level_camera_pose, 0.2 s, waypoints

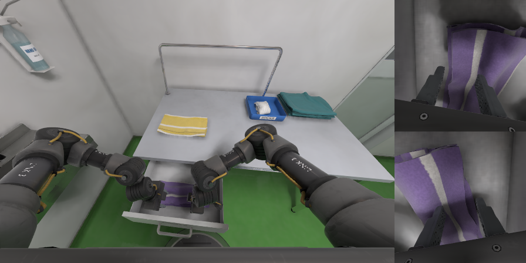R -17 698 186, -21 97 14, -10 13 -99, 48. L -160 697 195, 23 97 10, 10 -13 99, 48. Base. Head 0 47. Camera 1403, 0 73 68, 100 0 0
R496674297479597514490513401048 L460674299523597510510487599048 B500500500 E500500

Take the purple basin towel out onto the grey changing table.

R496675297 L460675299 E499500
